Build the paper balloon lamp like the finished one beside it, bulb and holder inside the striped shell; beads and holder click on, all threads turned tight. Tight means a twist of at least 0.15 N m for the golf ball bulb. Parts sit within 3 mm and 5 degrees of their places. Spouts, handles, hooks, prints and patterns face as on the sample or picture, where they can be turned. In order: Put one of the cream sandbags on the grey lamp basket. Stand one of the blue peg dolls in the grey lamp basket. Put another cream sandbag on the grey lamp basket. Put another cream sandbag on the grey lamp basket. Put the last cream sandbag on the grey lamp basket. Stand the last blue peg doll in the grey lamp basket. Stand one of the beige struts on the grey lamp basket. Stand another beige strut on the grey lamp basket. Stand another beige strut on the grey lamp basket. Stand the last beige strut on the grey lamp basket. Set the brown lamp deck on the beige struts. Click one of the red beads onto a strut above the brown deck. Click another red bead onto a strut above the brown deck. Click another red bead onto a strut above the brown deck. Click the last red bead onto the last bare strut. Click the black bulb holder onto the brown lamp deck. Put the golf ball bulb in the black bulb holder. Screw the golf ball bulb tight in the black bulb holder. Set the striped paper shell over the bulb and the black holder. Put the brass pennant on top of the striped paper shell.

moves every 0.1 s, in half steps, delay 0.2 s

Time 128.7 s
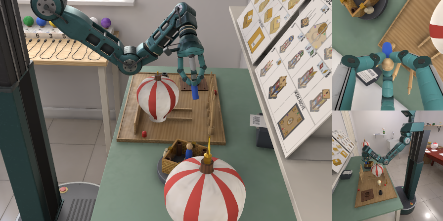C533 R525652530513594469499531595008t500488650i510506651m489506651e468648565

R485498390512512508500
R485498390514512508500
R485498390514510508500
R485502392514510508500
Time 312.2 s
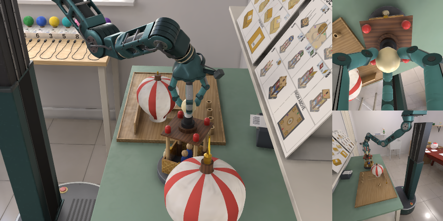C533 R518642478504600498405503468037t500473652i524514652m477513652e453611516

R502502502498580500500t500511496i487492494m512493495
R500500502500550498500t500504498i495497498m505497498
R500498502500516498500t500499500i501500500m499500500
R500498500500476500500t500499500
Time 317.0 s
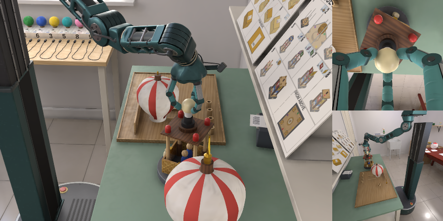C533 R518642478505600500436503423037t500472652i522513652m476514652e456602510

R500502502500596500500
R500502502500594500500
R502502502500588500500
R502502502498578500500t500511496i487492494m514491494
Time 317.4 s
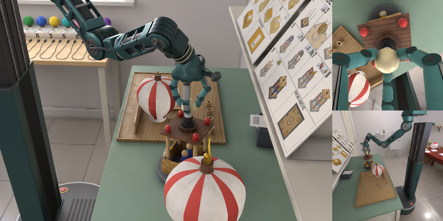C533 R518642478504600498403503475037t500473652i522513652m476514652e453611516

R502500502498554500500t500505499i494496498m506496498
R500496500t500499500i500500501m500500501
R500496500500482502500t500499500i501500500m499501500
R500498500500446502500t500498499i501501499m499501499
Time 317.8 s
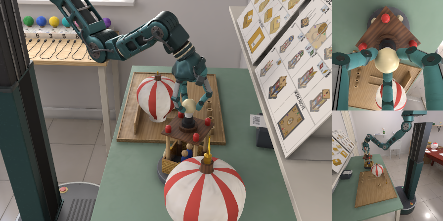C533 R518642479503600495405504531038t500472652i522513652m476514652e453615522

R498498498500424500500i502501499m498501499
R498498498502414500500t500498500
R500498498502408500500t500498500i502501500m498501500
R500500500502404500500i503502500
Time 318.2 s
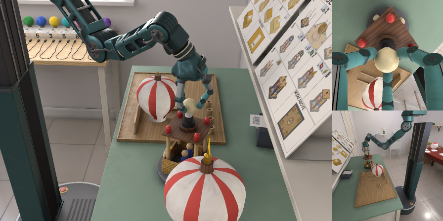C533 R518642478503600496401503490043t500470651i524514652m474515652e453611517

R500500500500404498500
R500500498500408498500t500499501i500500501m499500501
R502500498500416500500t500503501i497498501m503498501
R502498498500424500500
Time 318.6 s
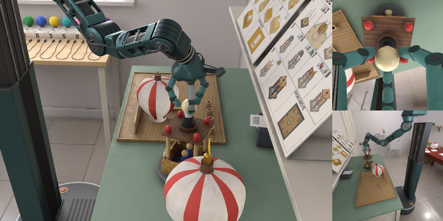C533 R518642478505600500431503427047t500468651i527516652m472516652e457600509

R500500500500444500500t500504500i495497500m504498500
R500502502500474500500t500499500i495497500m505497500
R500504502500510500500t500499500i499499500m505497500
R498504500500546500500t500504499i496498498m504498498
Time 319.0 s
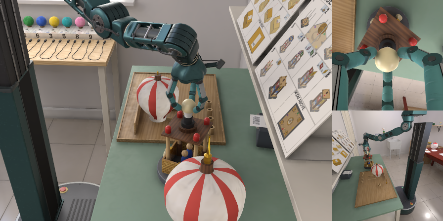C533 R518642478505600502473503404041t500470653i524514653m475515653e462586505

R498506500500570500500t500511497i490494495m509495496
R500504502500584500500t500516495i484490492m513492493
R500502502500592500500i484490492m514491493
R500502502500596500500m514491493
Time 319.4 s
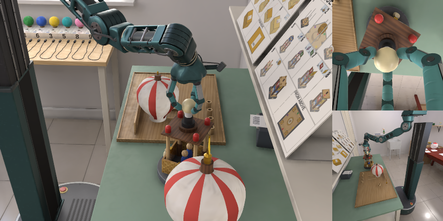C533 R518643478505600500441503419038t500470652i522513652m477513652e457600509

R500502502500596500500i485490493
R500502502500594500500i485490493m514491494
R502502502500590500500i485490493m514491494
R502500502500582500500i486490493m514491494
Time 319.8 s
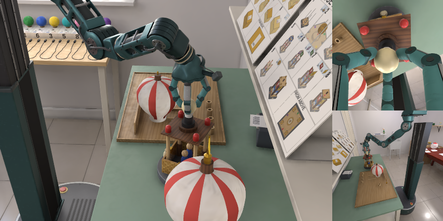C533 R518643478504600498403503478037t500471652i521512652m477513652e453612517

R502500502498562500500i486490493m514491494
R502500500498532500500t500515494i486490493m514491493
R500500500i486490493m513491493
Ri486490493m513490493
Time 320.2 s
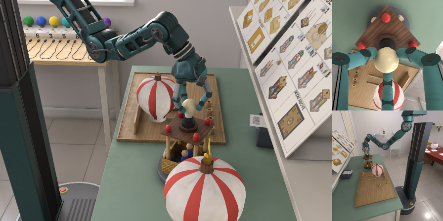C533 R518643479503600495405504530037t500471652i521512652m477513652e453616522

Rt500514495i486490493m513490494
Rt500508498i492494497m508495497
R500496502t500501500i499499500m501499500
R500494502500486500500t500499500i501500500m499500500
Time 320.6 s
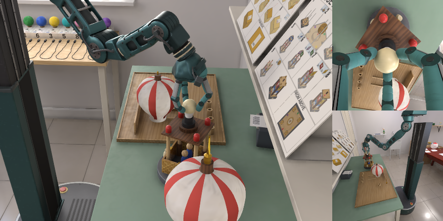C533 R518643478502600495405504531037t500471652i521512652m477513652e453616522

R500496500500456500500t500499500i501501500m499501500
R498498498502430502500t500498499i502501499m498501499
R498498498502416500500t500498499i502501499
R500500498500410500500t500497500i502501500m498501500
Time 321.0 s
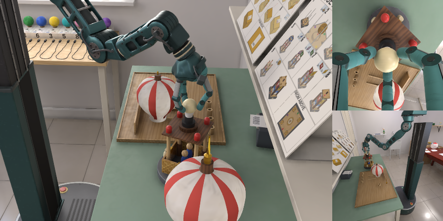C533 R518642479503600496402503517041t500469653i523513653m476514652e453615521

R500500498500406500500t500498500i503502500m497502500
R500500500502406500500t500500501i504502500
R500500500502406500500t500501500i503502500
R502500498500412498500t500505500i496498500m503498501
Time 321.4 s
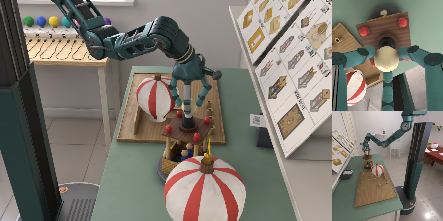C533 R518642478504600499417503445047t500466652i526515652m473515652e455604511

R502498498500422498500t500506500i497498501m503498501
R500500500500438500500i496498501
R500502502500466500500t500505500i496498500m504497500
R500504502500488500500t500500499i498499500m505497500
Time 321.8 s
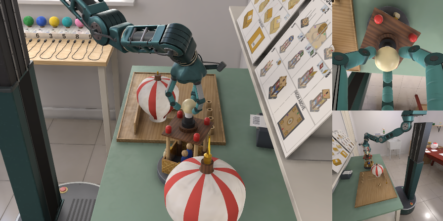C533 R518642478505600502464503407042t500471653i525515653m474515653e462588505

Rt500504498i495497498m505497498
Rt500509497i488493495m511494495
Rt500514495i482490491m516491492
Rt500514495i482490491m516491492
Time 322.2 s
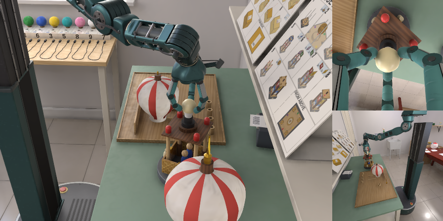C533 R518642479505600502474504403039t500472652i524514653m476514653e462586505

R500502498500506500500t500516494i478487489m520488490
R500506500500524500500t500522490i472484483m527484484
R498510500500542500500i471483483m528484484
R498510500500550502500t500522489m528484483
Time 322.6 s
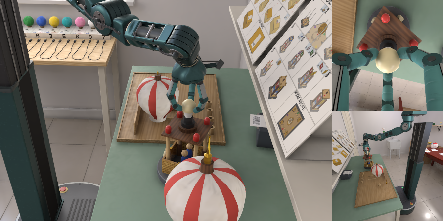C533 R518643478504600502470504405036t500474652i523514652m477513652e461588506

R498510500500552502500i471483483
R500510500500552500500
R500510500500552500500
R498510502500552500500
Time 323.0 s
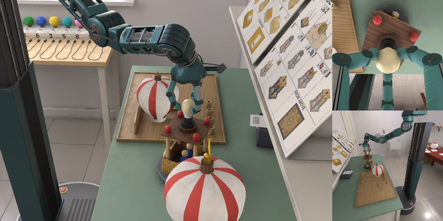C533 R518643478505600501438503421036t500475651i523513652m477513651e457600509

R500510502500552502500
R500510500500552502500
R500508500500552500500
R498508502500552500500
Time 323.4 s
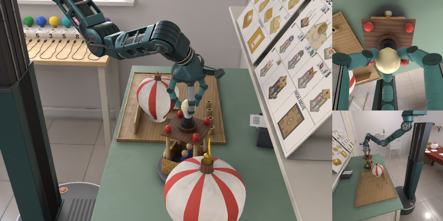C533 R518643478505600499416503446036t500475651i523513652m477513651e455606512

R500508502500548502500
R500508500502536502500
R500508500500524500500
R498508500500520500500
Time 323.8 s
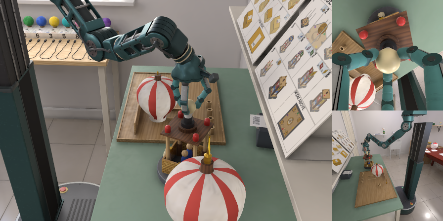C533 R518643479504600497402503483036t500475651i523513652m477513651e453612517

R498508500500518500500
R502500500500498500500
hold
R500502498
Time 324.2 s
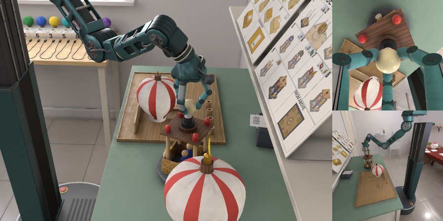C533 R518643478504600496400504494036t500475651i523513652m477513651e452613518

hold
hold
R498512502500512500500t500522490m528485484
R498520502500522500500m528485484
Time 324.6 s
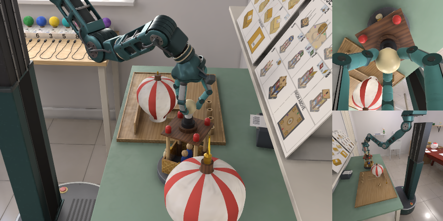C533 R518643478504600497401504490036t500475651i523513652m477513651e452613518

R498520502500526502500m528485484
R500520502502528502500i471484483m528485484
R500520502502528502500i471484483m528486484
R500520500502526502500i471484483m528486484
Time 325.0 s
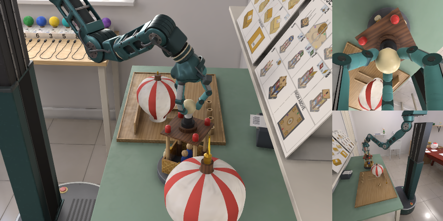C533 R518643479505600495400505505035t500475651i523513652m477513651e452615520

R498520502502518502500m528486484
R498520502m528486484
Rm528486484
Rm528486484
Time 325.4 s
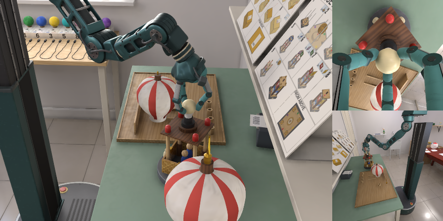C533 R518643479504600495402505519035t500475651i523513651m477513651e452616521

R498518500m528486485
R498512500502500502500m528486485
R498504502502496502500m528486484
R500504500500490502500i471484483m528486484
R500504500500486502500m528486484
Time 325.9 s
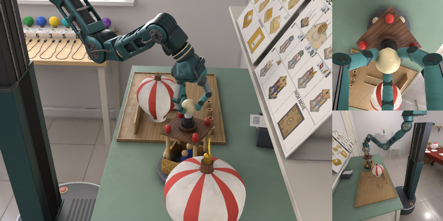C533 R518643479504600496402505517035t500475651i523513652m477513651e452615521

Ri471484483m529486484
R498504502500496500500i471484483m529486484
Ri471484483m529486484
R500504500i471484483m529486484
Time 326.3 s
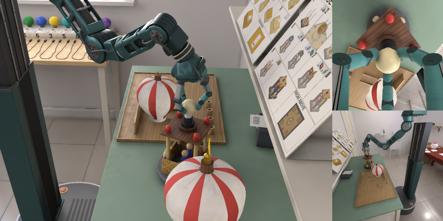C533 R518643479504600495401504511035t500475651i523513652m477513651e452615521

Rt500517493i477488488m522489489
Rt500506498i492496497m508496497
Rt500499500i500500501m500500501
Rt500499500i501500500m499500500
Rt500498500i501501500m499501500
Ri501501499m499501499
Rt500494500i505503500m495503500
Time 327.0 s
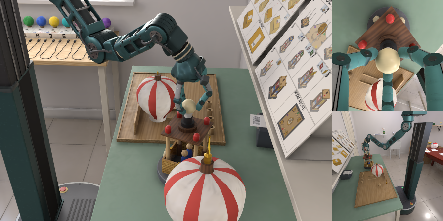C533 R518643479504600496401504510040t500472652i525514652m475514652e452615521

Rt500494500i505503500m495503500
Rm496502501
Rt500497501m498501501
hold
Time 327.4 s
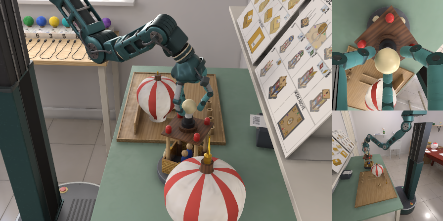C533 R518644479504600496401504510052t500466652i530517652m471517652e452615521

hold
R500482500
R498464502
R496442510
R492428522502496500500t500504500i498499500m502499500
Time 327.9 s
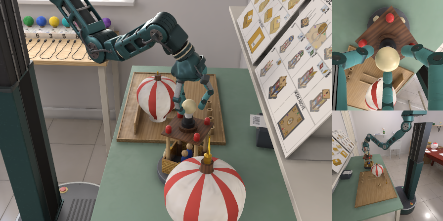C533 R518640479504600495401504510053t500465653i530518652m470517652e453614520

R486432548500492500500t500506500i496498500m504497500
R477450576500488500500t500506500
R471470594498484500500t500505500i496498500m504497500
R469484600498482498500i496498500m503498500
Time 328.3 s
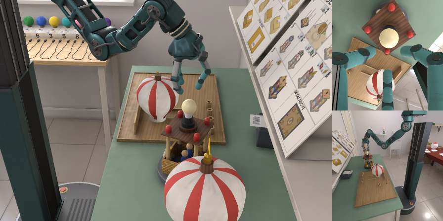C533 R515626489505600496400505505045t500470653i528516652m473516652e455613522

R469496600498482494500t500504499i496498499m505497499
R469504600498480494500t500511496i488493495m513493495
R469514600498478494500t500499500i499500501m501500500
R469520598498478496500t500497501
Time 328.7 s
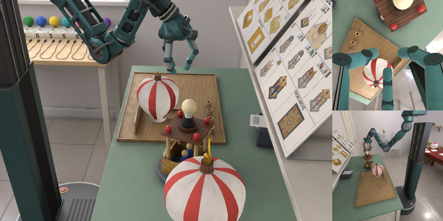C533 R508624510510599494401509491032t500476652i522513651m479512651e451622532

R469528596500480500500i505503503
R471534594504480502500
R473538592504480504500
R473540590504482506500
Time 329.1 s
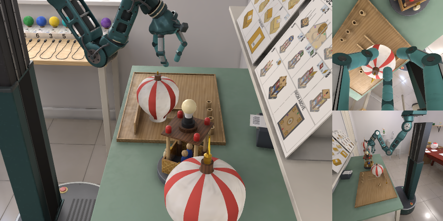C533 R502630531512599495404511475037t500473653i523513653m477513652e444630543

R475544586506484512500
R477546578506486516500
R481548562504488514500
R488548544502492510500
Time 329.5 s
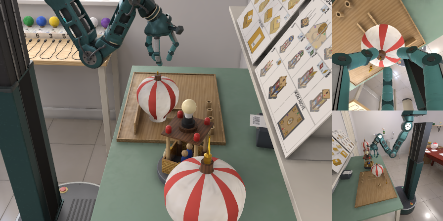C533 R496639550505600499407504464037t500473653i524514653m477513652e438635552

R494542526502496506500
R496532510
R498516500
hold
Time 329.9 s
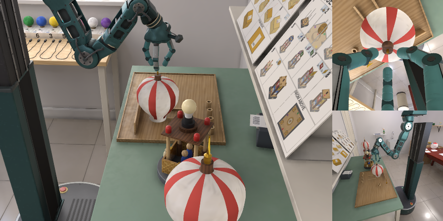C533 R494648556500600500408500460037t500473653i524514653m477513652e432637556

hold
hold
R502512500t500501500i499499500m501500500
R502526500
R500536500
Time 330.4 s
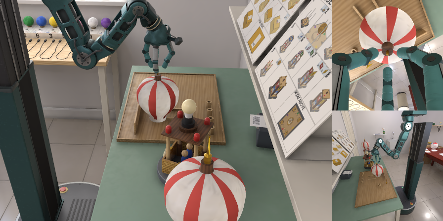C533 R494649556500600500408500460037t500473653i524514653m477513652e431638556

R500540500500498500500
R500534500
R500526500
hold
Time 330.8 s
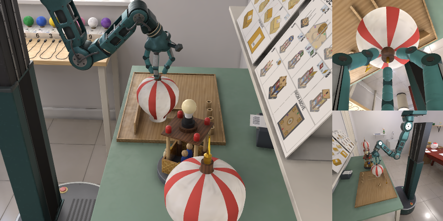C533 R494657556499600500409499459035t500474653i522513653m478513652e426639557

R500504500
hold
Rt500505500i495497500m504498500
hold
Rt500505500i495497500m504498500
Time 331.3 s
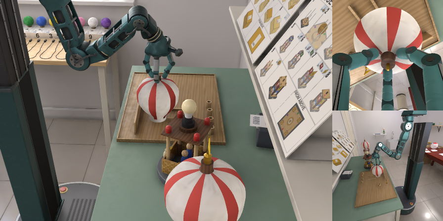C533 R494659556500600500409500459035t500474653i522513653m478513652e425639557

Rt500505500i495497500m504498500
Rt500505500i495497500m504498500
Rt500500499i495497500m499500500
Rt500499499i494496499
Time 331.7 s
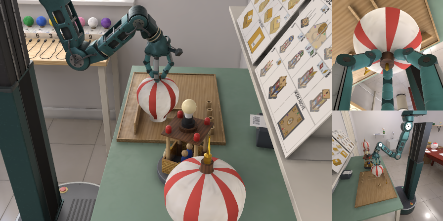C533 R494659556500600500409500459025t500480653i518510653m481511653e425639557

Ri493496499
Rt500502500i497498499m503498499
Rt500509497i492495495m511493495
Rt500515494i486492491m519489491
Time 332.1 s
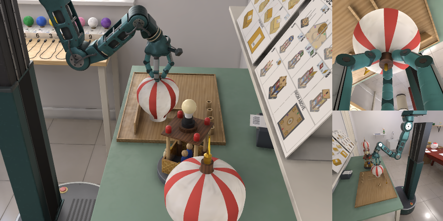C533 R494659556500600500409500460024t500478653i514508654m479512653e425639557

Rt500518491i481489487m523486487
Rt500516493i483490490m520488489
Rt500517492i482490489m521487488
Rm521487488
Rm521487488
Rm521487488
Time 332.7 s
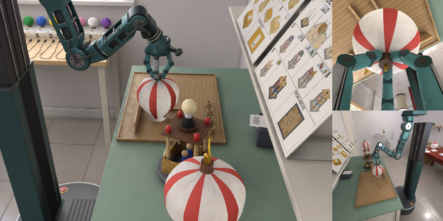C533 R494659556500600500409500459020t500480652i513507652m481511652e425639557

R500492498m520486488
R502474496m520486488
R512452486500504498500t500512495i488493494m515489492
R524432470500506498500m515489492
R536424454500510498500m515489492
R547424440500512498500i488493493m515489492
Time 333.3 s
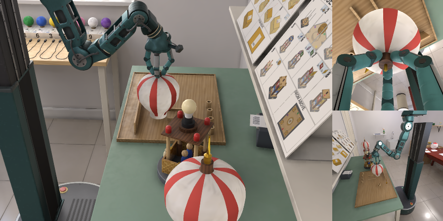C533 R496652554500600500408500461021t500480652i513507652m481511652e432637555

R551428435500514498500m515489492
R551430431498516496500m515488492
R551432431498518498500m514488492
R551432433498518498500m514488492
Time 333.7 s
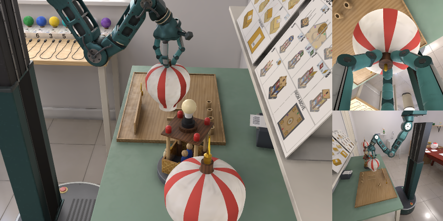C533 R506636541502600500405502470021t500480652i513507652m481511652e449628546

R551432433500518498500m514488492
R553432433500520500500t499512494m514488492
R553430431500520502500t499512494m514488492
R549430428500520502500t499513494i487493493m515487491
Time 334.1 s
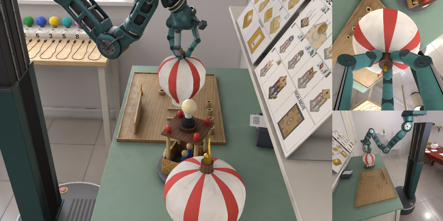C533 R517621526503600500401503484021t500480652i513507652m481511652e462614536

R539430426500520502500t499515493i485492491m517486489
R525430422500518502500t499516492i483491490m519485488
R509430416500518500500t499517491i482490489m520484487
R491432414500516500500t499512495i489494494m514487492
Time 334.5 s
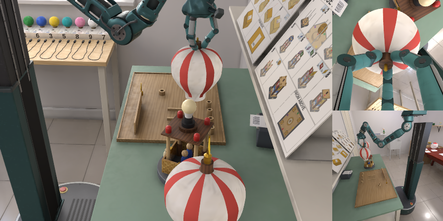C533 R526606510500600500400500499021t500480652i513507652m481511652e471597526

R477436414500514500500t499512495m514487492
R467442416500514500500m514487491
R465456422498512500500t499513494m514487491
R469476432498508500500t499513494m514487491
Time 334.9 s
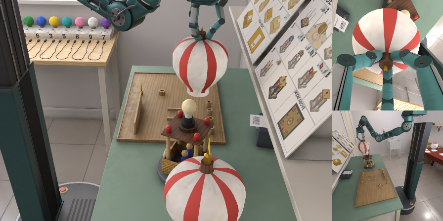C533 R524591491500600501401500510021t500480652i513508652m481511652e471583514

R476498452500506498500t499513494m514487491
R488516476t499513494m514487491
R498522492t499513494i490494494m514487491
Rt499513494m514486491
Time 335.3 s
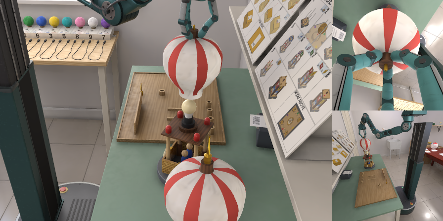C533 R518588478500600501401500517021t500480652i513508652m481511652e467581508

Rt499513494i490494495m514486492
Rt499513494m514486491
Rt499513494m514486491
R498506500t499513494m514486491
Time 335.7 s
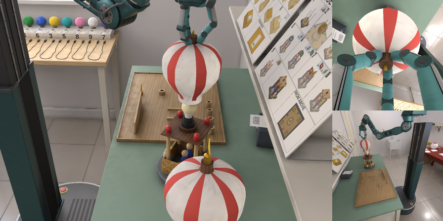C533 R518590478500600500401500516021t500480652i513508652m481511652e467582508

R500518500500500502500t499513494m514486491
R500532500t499513494m514486491
R500544502t499513494m514486491
R500554500t499513494i490495495m514486491
